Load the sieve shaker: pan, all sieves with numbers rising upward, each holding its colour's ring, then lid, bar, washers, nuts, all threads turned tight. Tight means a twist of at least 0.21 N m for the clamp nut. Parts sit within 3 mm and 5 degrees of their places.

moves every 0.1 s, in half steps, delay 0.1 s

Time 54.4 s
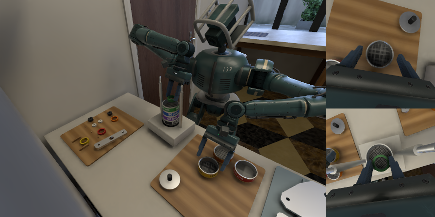C536 R502596398470591472432500573040e464539465 L535629336461582458427500568087e631575351

R495500492497498501500
hold
hold
R501510498 L499508502
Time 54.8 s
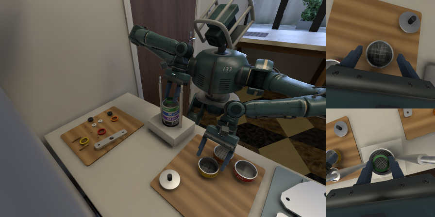C536 R501596396469591470431500572040e463539465 L535629336461582458427500568087e631575351

R501522498e501500496 L501518503
R500530500 L501528503
R500528500 L502532501e496508499
R500524500 L500530500
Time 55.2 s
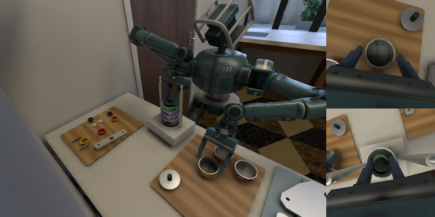C536 R501600396469590470431500572040e463540464 L535633336461582458426500568087e630577351

R500520500 L500522500
L500512500
R500504500
hold
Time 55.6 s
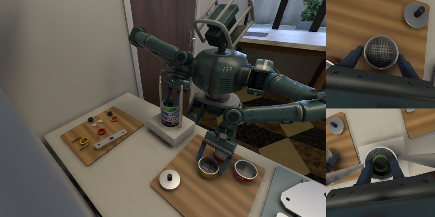C536 R501604396469591470431500572040e463541462 L535637336461582458426500568087e630578350

R500502500500500500510 L500500500500500500482
R500502500500500500503
hold
hold
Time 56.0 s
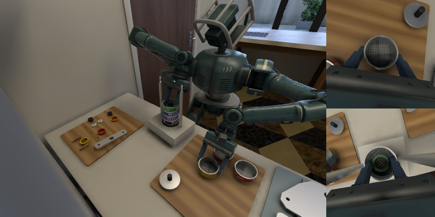C536 R501604396469590470431500572043e463541462 L535637336461582458426500568076e630578350

hold
hold
R500484500 L500484500500500500504
R499470502 L499464502
R505462508500502500500 L497434514
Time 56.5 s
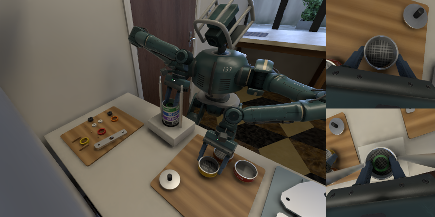C536 R501602395469590470431500572043e463541463 L535635336461582458426500568076e630578350

R514466520500506500500 L494414528
R523478541500510500500 L490412550500504500500e490452509
R523490562500516500500 L485420567e481448510
R496496573501520498500 L484426577500504500500e474450512
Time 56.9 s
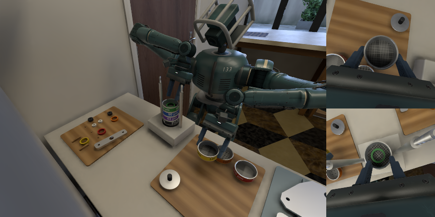C536 R504596402468590472435500576043e465538466 L534618344460582459428500569076e630570352

R460498577503522499506 L483426579500504500500
R433500571502520501500e463528582 L481428578500504500500
R418500563500518500500e459542587 L483430579500504500500
R406502544500512500500e456558582 L485436584500504500500
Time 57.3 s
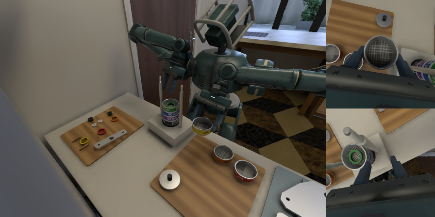C536 R495595418464590477447500585049e460540479 L530602361459582459430500571076e623559355

R399506519e459568568 L489446590
R398516493502494501500e467568547 L493466598502502501500
R401524473502488501500e473558531 L491484603
R405530458501486503500e480546514 L475496600
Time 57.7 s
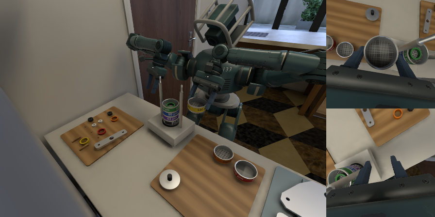C536 R474597420465591478447501585049e452553494 L528592381458582460431500572076e615549360

R408532450499484502500e485536505 L456502593
R408534448499482502500 L437502577
R408534448499482502500 L423502556
R408534448499482502500 L418504518
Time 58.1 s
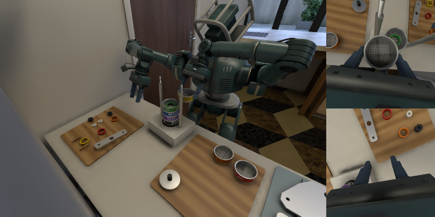C536 R454604410467591474438500578049e448562496 L518592400459582460431500572076e597542369

R408534448499482502500 L425504484500502500500
R409534446499482502500 L442502472
R409534446499482502500e495506468 L461502474
R410534449499482502500e496504464 L480500484
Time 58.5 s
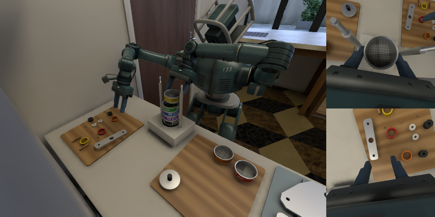C536 R435611399471591470428500570049e446566492 L503593398459582461431500572076e585544373

R410534449499482502500e496508454
R410534449499482502500e496512447
R408534448499482502500
R408534448499482504500
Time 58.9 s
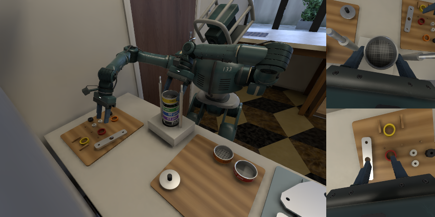C536 R416618388476591467420500560049e445567482 L502593396458582461431500573076e584544373

R410536449499484504500
R419536454499484502500
R431540461499486502500
R458540476
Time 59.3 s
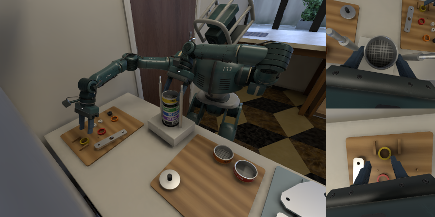C536 R399626378480591464413501550049e446573466 L502593396458582461431500573076e584544373

R481536488499496502500
R493522495
hold
R499502497499500502500
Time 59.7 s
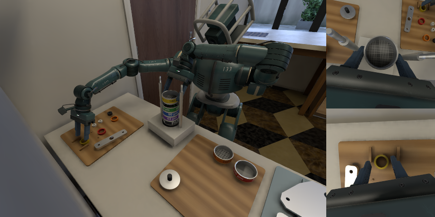C536 R395632375481591463412500547049e448579458 L502593396458582461431500573076e584544373

R500500500
hold
hold
R500502500500496500500 L500506500
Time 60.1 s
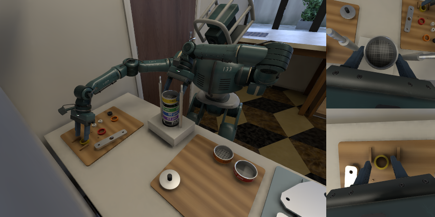C536 R395632375480591463412500547049e448579459 L502593396458582461431500573076e584544373

R500502500500492500500 L500512500
R500504500500486500500 L500516500
R503506499500482500500 L500516500
R503514499500484500500 L500514500
